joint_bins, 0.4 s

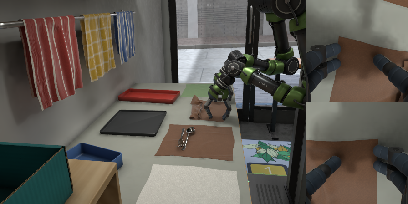R joints -34 -28 137 -22 -75 -146, 317 -98 21, 2 0 -100, -100 0 -2, 43, tips 0 -31 145, 12 30 146, -12 30 147. L joints -29 -26 137 -20 -74 -152, 334 136 21, 2 0 -100, 100 0 2, 44, tips 0 31 145, 12 -30 147, -12 -30 147. Torso joints 549. Base. Camera 329 1328 515, 24 -91 -33, -97 -23 -6

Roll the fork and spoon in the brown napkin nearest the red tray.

128 128 125 128 131 129 88 128 128 128 128 128 128 128 128 128 128 128 126 128 131 129 88 128 128 128 128 128 128 128 128 128 128 128 128 128
